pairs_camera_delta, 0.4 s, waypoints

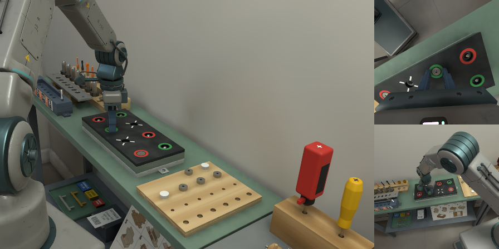R -226 4 1147, -7 91 42, -25 -42 87, 29. Base. Camera 552, 6 -91 -42

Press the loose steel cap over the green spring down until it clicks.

position x=+0 y=-4 z=-2 grip=-29 | base forward=+0 left=+0 turn_left=+0.0
